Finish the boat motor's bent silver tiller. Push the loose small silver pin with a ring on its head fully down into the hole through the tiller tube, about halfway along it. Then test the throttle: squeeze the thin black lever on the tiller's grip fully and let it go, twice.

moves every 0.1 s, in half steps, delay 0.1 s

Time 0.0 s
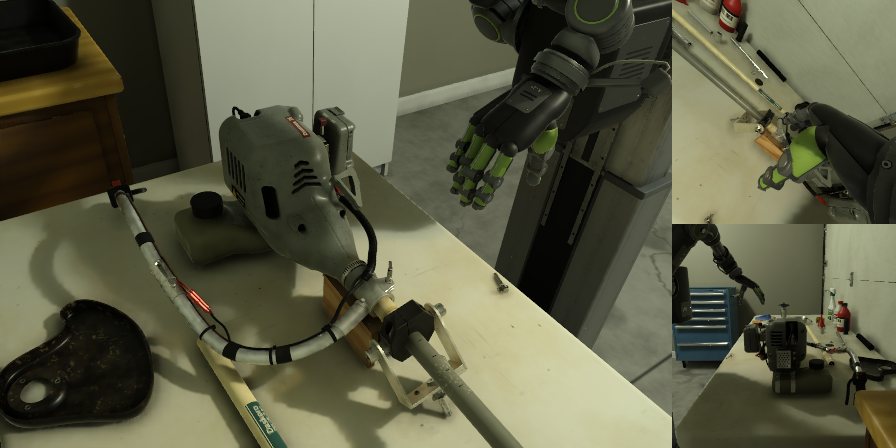C539 R553598388500600500415500447084t516498613i525600610m507602614r489602610l471598591e542528470

hold
Ri499500500m500499500
Ri497500500m499483499r499492502l500498501
Ri495500500m499459487r498467499l501481506
Ri494500499m499452466r499446480l502457498
Ri495500499m500467462r500454457l503450477
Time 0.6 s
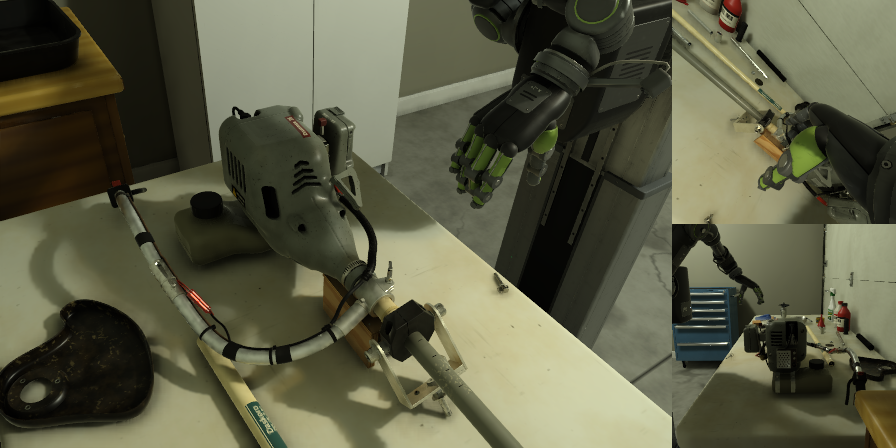C539 R553599388500600500415500447073t516498613i521600610m506574609r487581612l471587595e542528470

Rm501487469r501477456l503466463
Rm501497488r501497471l501487469
Rm501498495
Rm500499497l500500495
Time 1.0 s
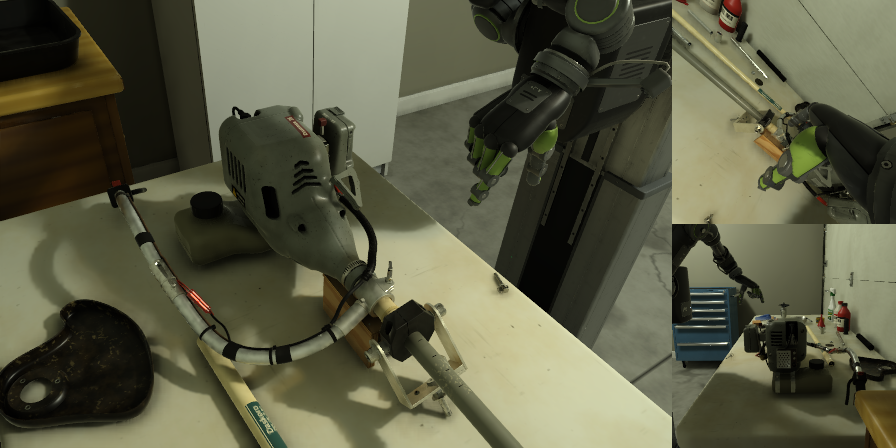C539 R553599388500600500415500447061t516498613i518600609m506551573r488546567l474544563e542528470

R499502497500498500500t500503500i499495501
R495514490498488503500t500508500i500487496
R490528482493476507500t500511496i502482489
R486542473491462511500t501511491
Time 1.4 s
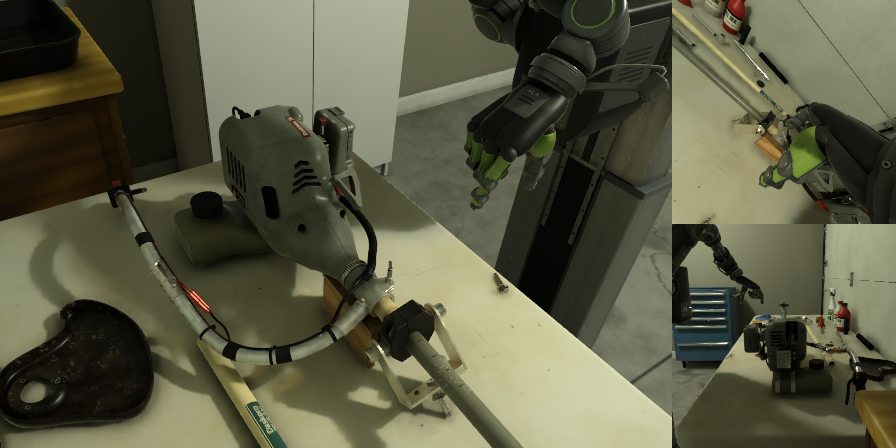C539 R552600386499600499418498443051t516503614i517590608m506550571r488546564l474544558e542528470

R487550468488452511500t502512486i502491492
R497556470490444508500t502511487i501491497
R508556476491442506500t501511491i501491499
R520554484495442504500t500510496i501490499
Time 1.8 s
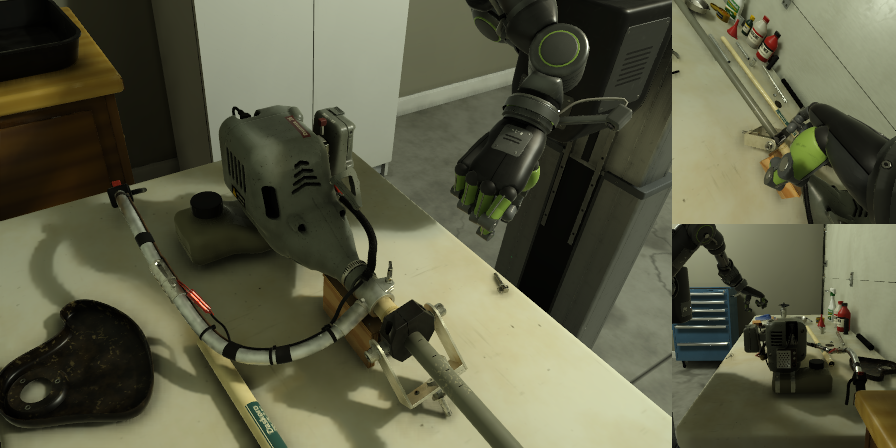C539 R550611380494599491443489419029t518518600i520576598m506550571r488546564l474544558e538531469

R527552491496442502500t500510499i501495500
R536550499498442499500t500510500i500496500
R541548507499442497500t500508500i500498500
R546544513500442496500t501502498i501494498m500500499r500500499l500500499
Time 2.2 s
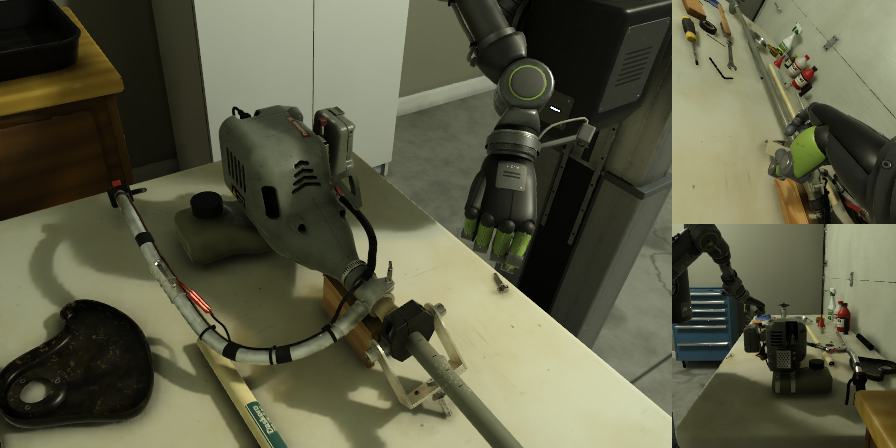C539 R556621379497599487480487403014t518530598i521569597m506550571r488546564l474544558e532537469

R549542519503442495500t500496500i500499500m500501500
R551542525504442493500t500501500
R551540527505442492500t500503500i500500501m500500501
R548538532507442493500t501510496i501492497m500500499r500500499l500500499
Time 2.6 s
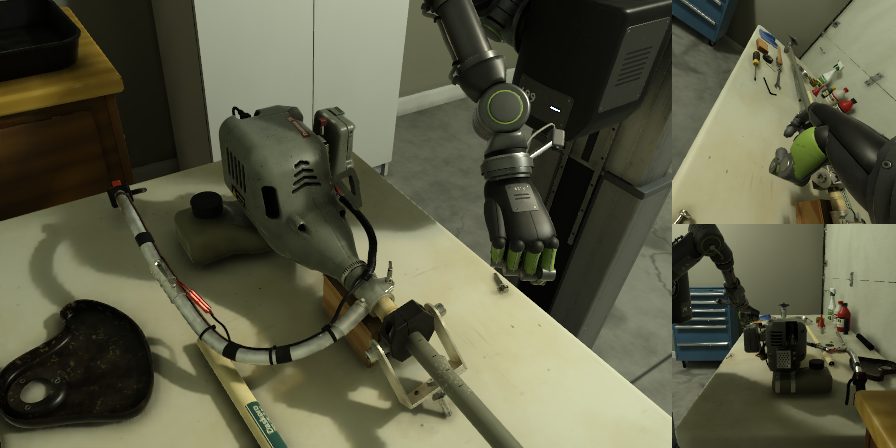C539 R566630383506599490520489403012t518530598i521567597m506550570r488546563l474544557e530540467

R545534538507442493500t500501500i500501500m500499500r500500501l500500501
R542532543507444493500t500500501i500502500r500500501
R538532545509444494500m500500501e537498460
R532532546510444495500e538504458
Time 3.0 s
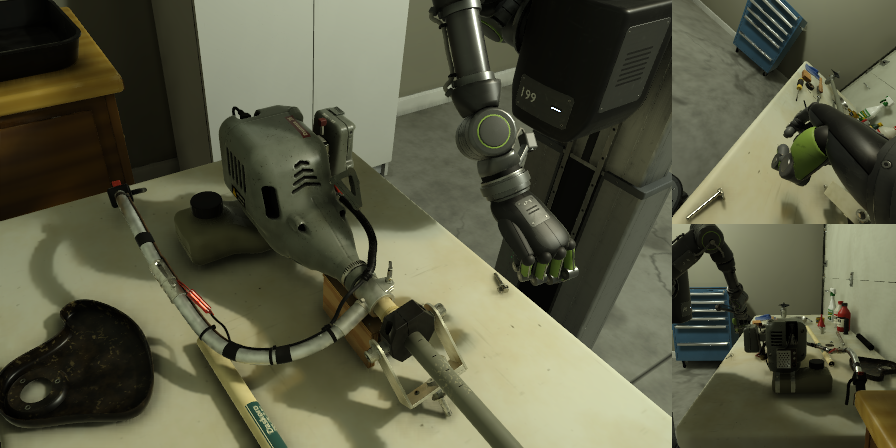C539 R575638391513599499557492419008t519534597i521566597m506550570r488546564l474543558e537537460

R527530548510444495500e533512459
R518530547512444496500e518520464
R511530547511444497500e507528467
R500532542513444499500e497536470
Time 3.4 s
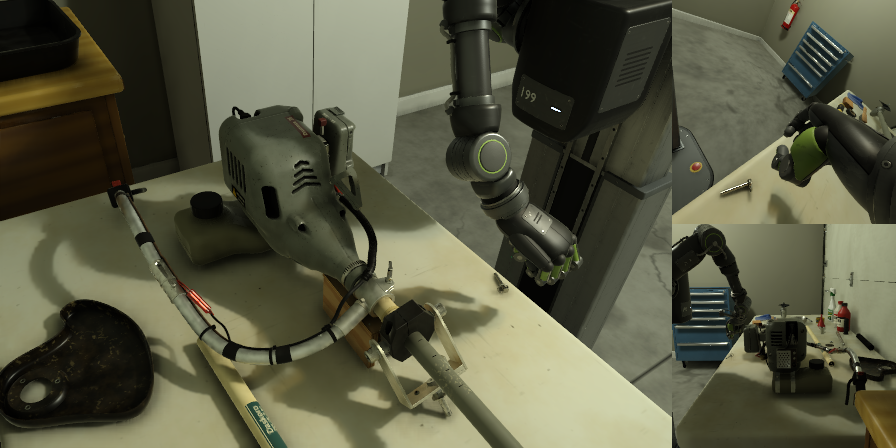C539 R580644401514598512585495447009t519534598i521567597m506550571r488546564l474544558e543539453

R489532536512444500500e494542472
R476534527511444505500e492548471
R466536517511450509500e494548472
R467530508508462510500e495542478
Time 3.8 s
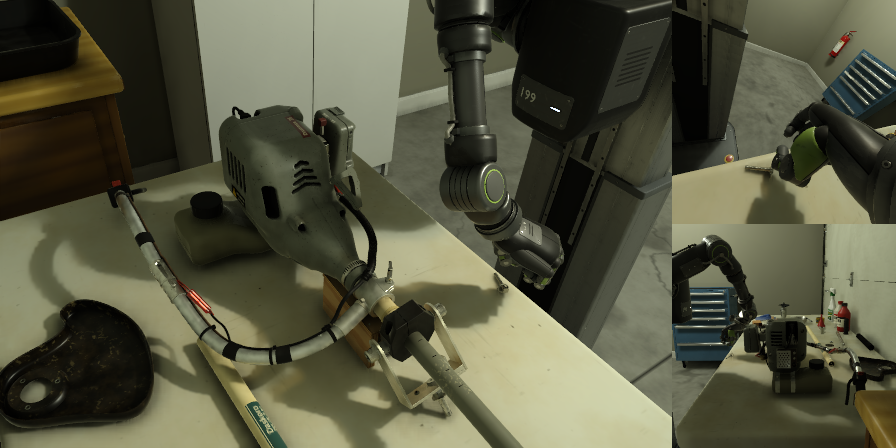C539 R577650408507597522598498479009t519534598i521567597m506550571r488546564l474544558e542548447

R475522503505474508500e494532487
R485512502504484505500e494522494
R493506500502492504500e496510500
hold
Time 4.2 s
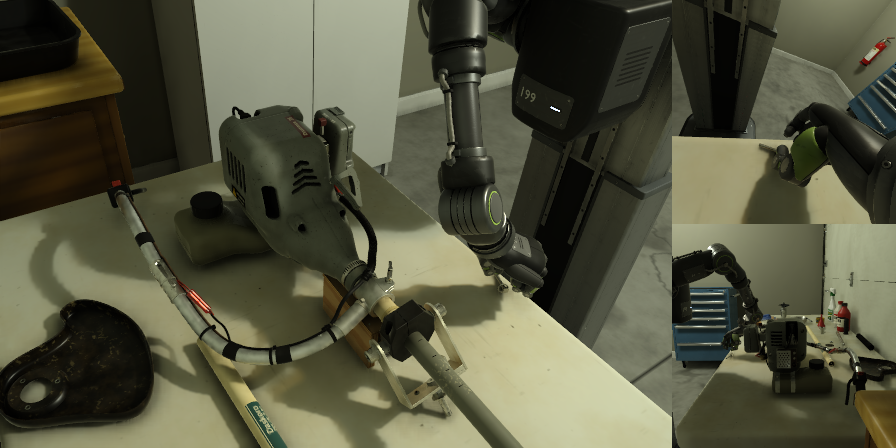C539 R571655409497596528600503501009t519534598i521567597m506550571r488546564l474544558e541555444

R500498500
hold
hold
R503518502e490516501
R503534502e485532498
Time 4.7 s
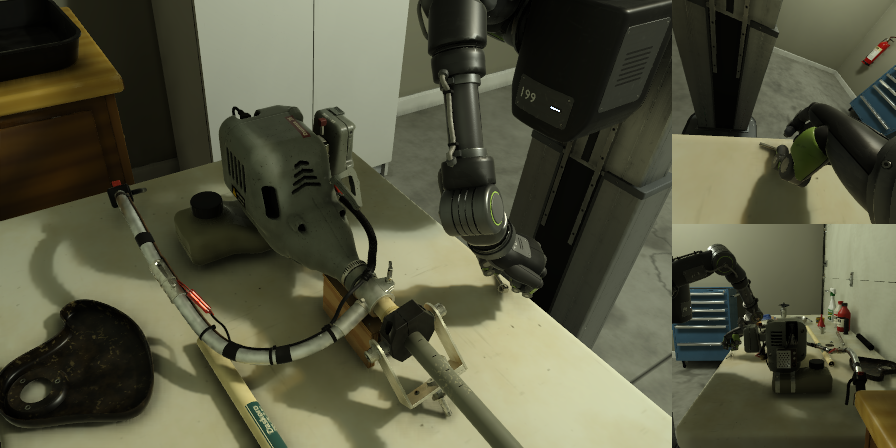C539 R571655409496596528600504501009t519534598i521567597m506550571r488546564l474544558e541555444

R503534502e485534498
R502524501e488524500
R502518501e486522503
R502518501
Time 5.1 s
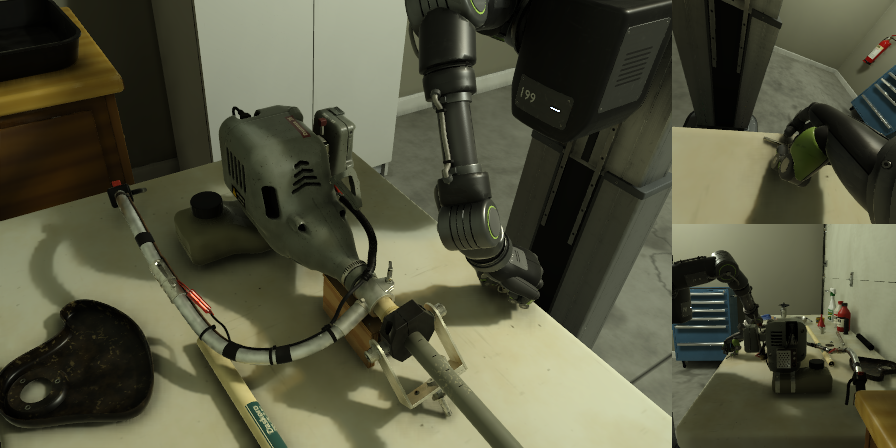C539 R571662410496596528600504501009t519534598i521567597m506550571r488546564l474544558e538561443

hold
R500504500
Rt499499500
hold
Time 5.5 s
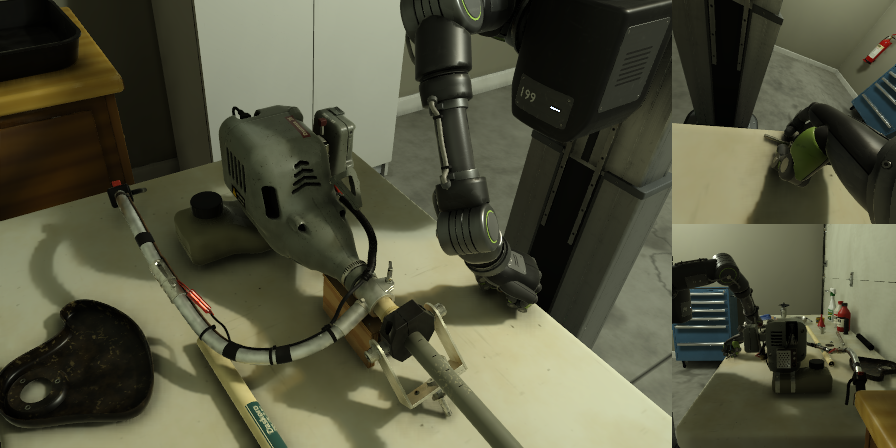C539 R571664410496596528600504501008t519534597i521567597m506550571r488546564l474544558e537564443

Rt499500500i500499500
Rt499504501i500496500
hold
Ri501495500
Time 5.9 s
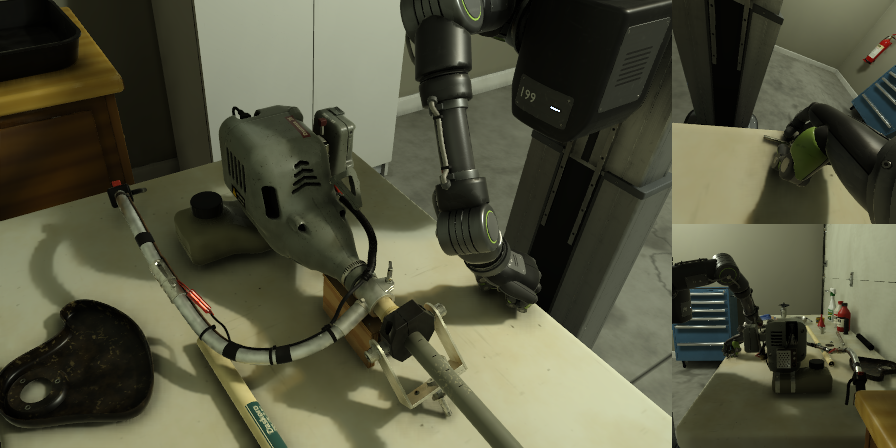C539 R571664410496596528600504501006t519536597i521565597m506550571r488546564l474544558e537564443

Ri501495499
Ri501495499
Rt500502500i501495498
Rt500503501
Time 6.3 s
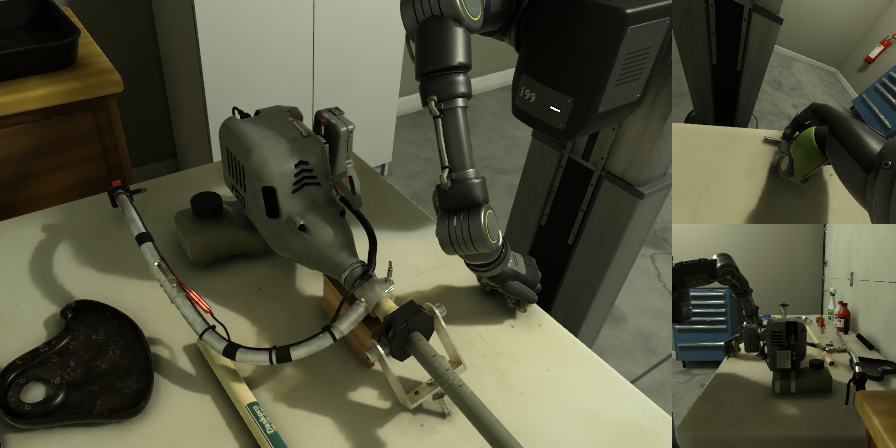C539 R571664410496596528600504501000t519539597i522559596m506550571r488546564l474544558e537564443

Rt500503501
Rt500499500
Rt500501499i500497498m500500498r500500498l500500498
Ri500496498m500499497l501500498
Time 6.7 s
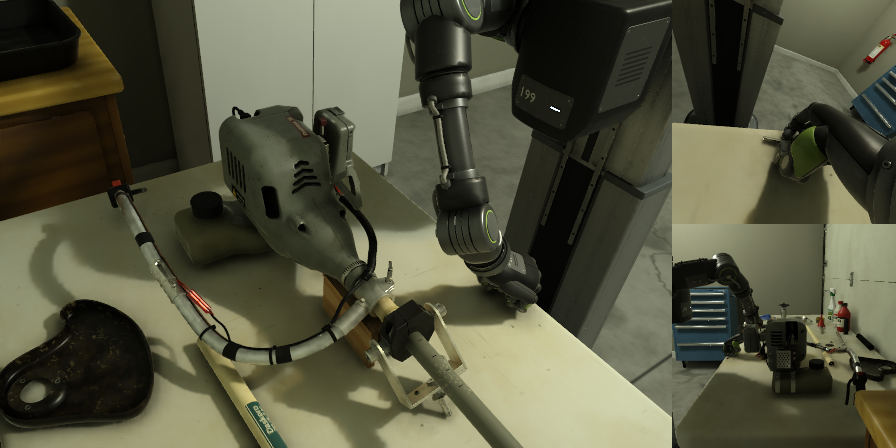C539 R571664410496596528600504501000t519540597i523558596m506550571r488546564l474544558e537564443

Rt500503499r500500497
R502494501m500500497l501500498
R502486501t500502499m500500497r500500498e493494507
R501478498t500501500i501498499r500500498l500500498e488494511
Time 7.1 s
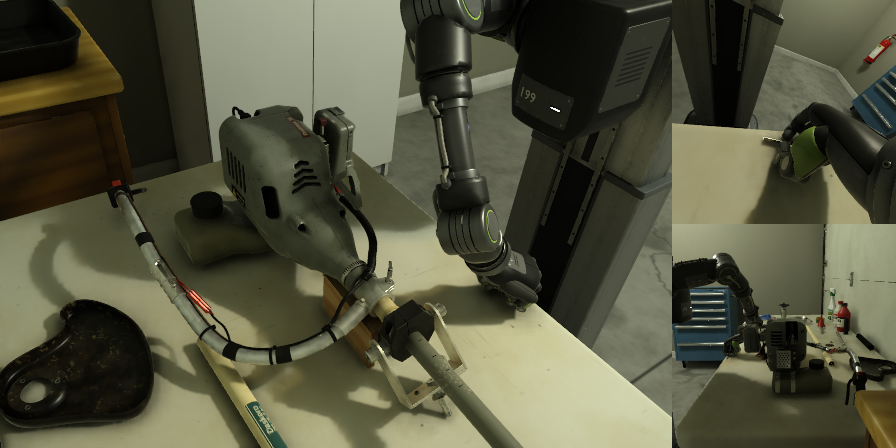C539 R571663410496596528600504501000t519540596i522558596m506550567r488547561l475544556e537564443

R500472500m500500498r500500498e491488511
R500464500l500501499e493482512
R502458501i500497498e496472514
R502466501
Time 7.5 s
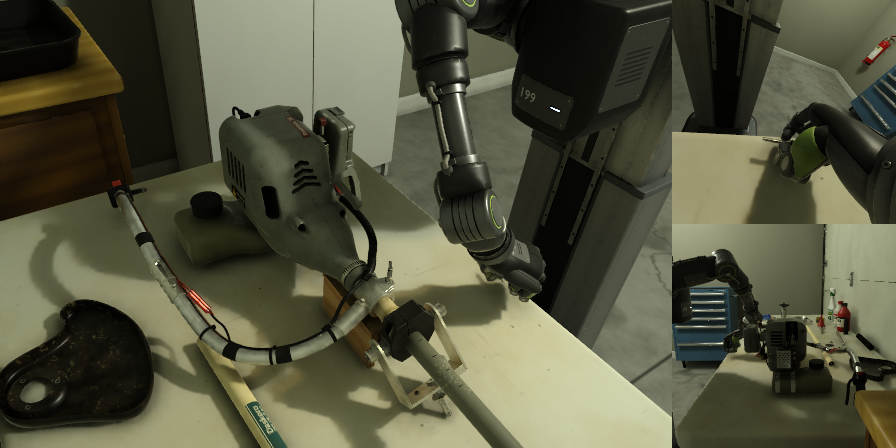C539 R571657410496596528600504501000t519540597i523557596m506550565r488547559l475544554e535561446

R502484501
hold
hold
hold
Re478520512
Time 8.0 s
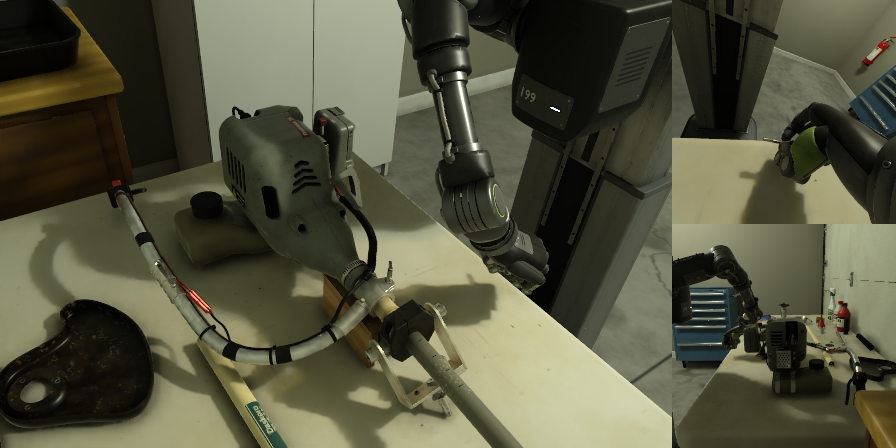C539 R571654410496596528600504501000t519539597i522557596m506550565r488547559l475544554e535558447

Re458540526
Re456548529
Re461552528
R500498500500498500500e467556526
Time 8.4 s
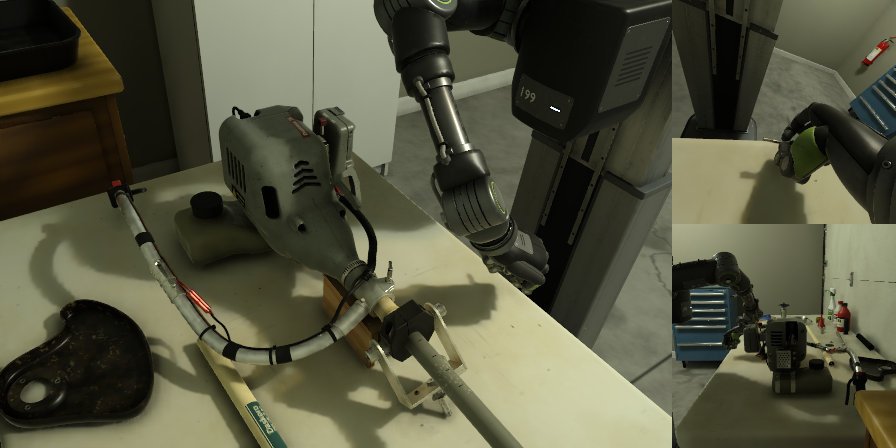C539 R571654410496596528600504501000t519539597i522557596m506550565r488547559l475544554e528564451

Re471560527
Re476560527
R494494501499504502500
R477478500498512511500e480506532
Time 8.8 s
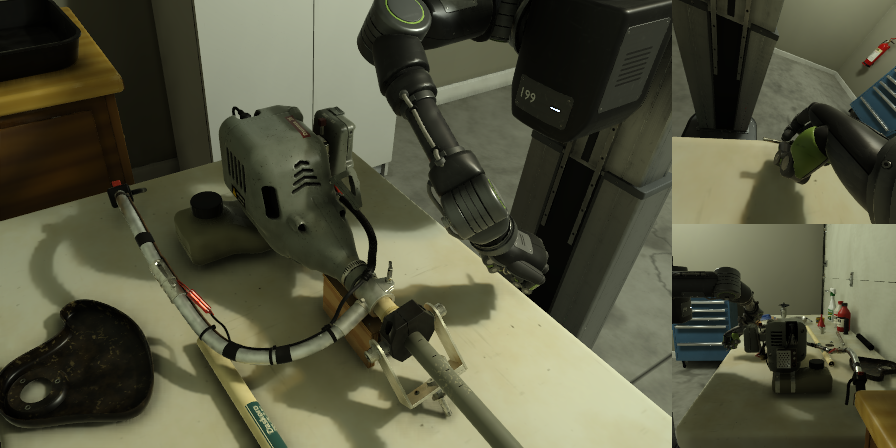C539 R571654410496596528600504502000t519539597i522557596m506550565r488547559l475544554e522576456

R453456499497522520500
R432438500496532526500
R418428498493536531500
R412424497492540532500t500502499m500500501
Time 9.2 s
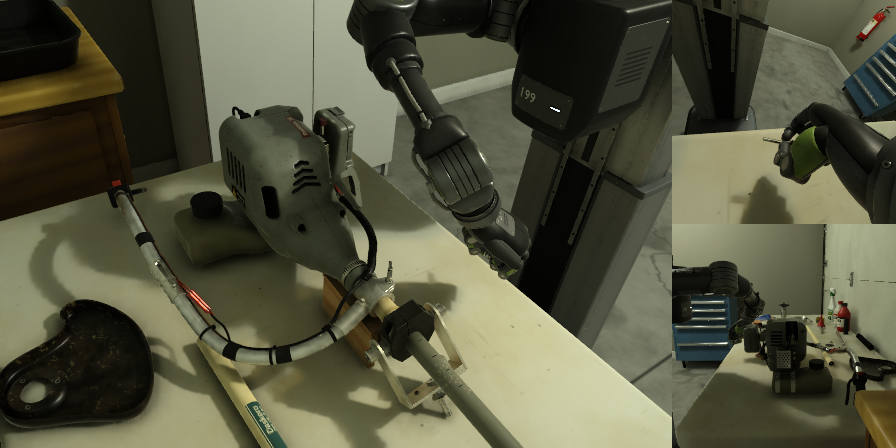C539 R560644409487596526597518484000t519539597i522557596m506550565r488547559l475544554e518572464

R411426496488540530500t500503499
R407428491484542530500i501497498m500500499r500501499l500500499e497448562
R407430487480540528500i501496497e500458561
R405432483477542526500t501503498r500500498
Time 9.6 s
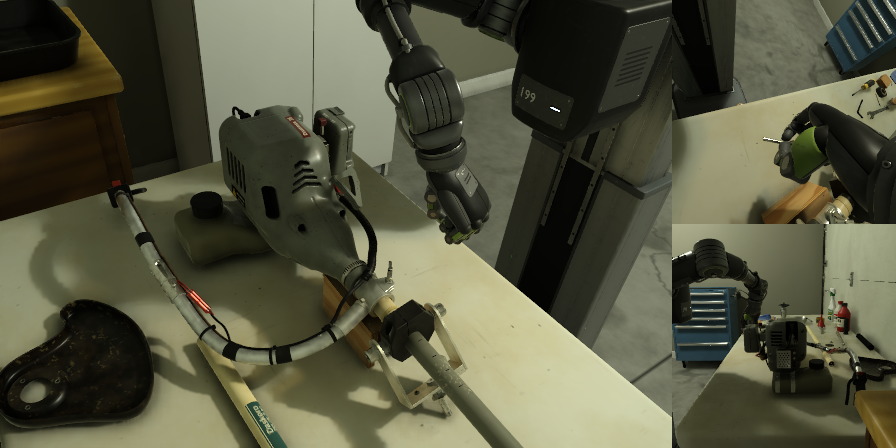C539 R541629408474594522582534455000t518540597i522557596m506550565r488547558l475545554e516557477

R404434480473540524500m500500499r500500498l500500499
R404436480472540525500
R404438480474540526500t500503499i500497498
R402442479477540526500
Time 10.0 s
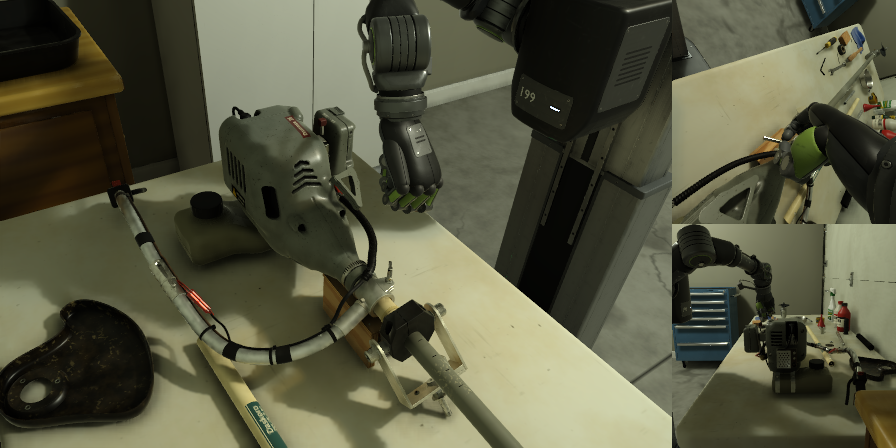C539 R523618404465592515563535430000t519540596i522557596m506550564r488547557l475545553e518550488

R399446477478540524500i501496498l500501500e510480514
R397450476480540525500m500501499e510484504
R394454476481542526500e511484490
R397458476483542527500e513482480
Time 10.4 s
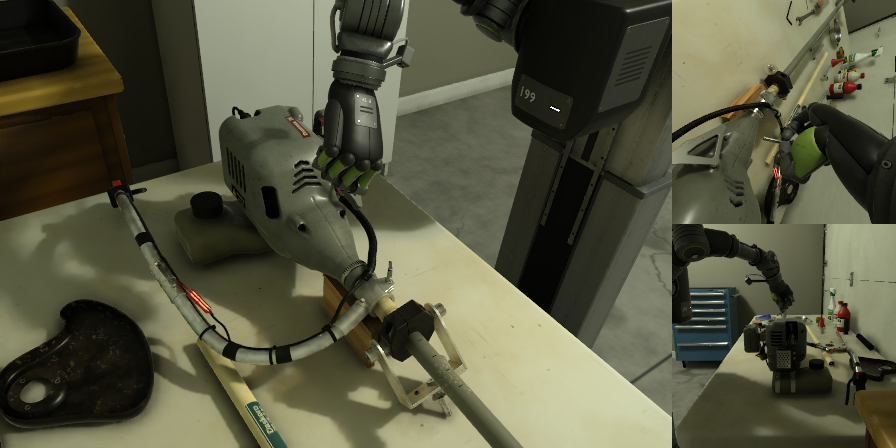C539 R499605399452587513530530409000t519540596i523557596m506550563r488547556l474545552e520545491

R394462476483542527500e513484468
R394472476485542528500e511490460
R395484479485544528500e510496450
R400496480484544530500e509502444
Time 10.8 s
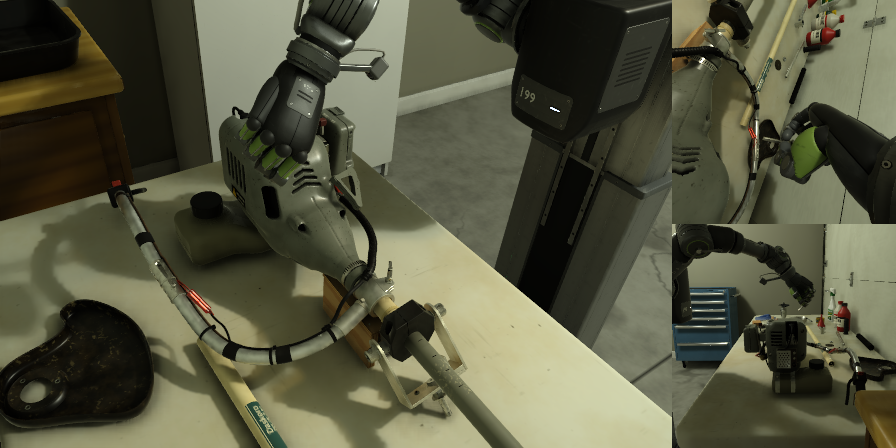C539 R476598394442579519496521402000t519540596i523557596m506551563r488547556l474545552e522543485

R400508482485544531500e508512434
R404522484486544534500e506526426
R407530487486544534500e505544421
R410534486484542533500e504564418
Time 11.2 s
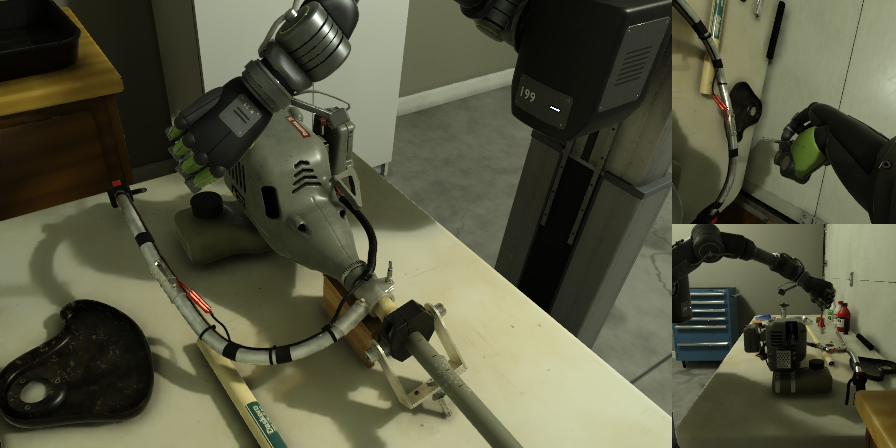C539 R455600392434569532462506408000t519540596i523557596m506551563r488547556l474545552e524545472

R420532488486538529500e504578425
R443526490490528524500e504574441
R464518494494518517500
R483510497496510510500
